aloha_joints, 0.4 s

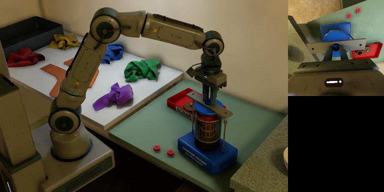R joints 35 24 -7 86 3 71 -38, 465 -351 1050, 0 0 -100, 7 100 0, 23. Torso joints 470. Base. Camera -426 -1059 1792, 54 65 -54, 75 -66 -5
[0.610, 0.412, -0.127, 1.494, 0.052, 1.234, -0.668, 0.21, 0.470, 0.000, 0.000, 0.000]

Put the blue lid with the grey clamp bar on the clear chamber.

[0.609, 0.413, -0.127, 1.501, 0.051, 1.225, -0.667, 0.15, 0.470, 0.000, 0.000, 0.000]
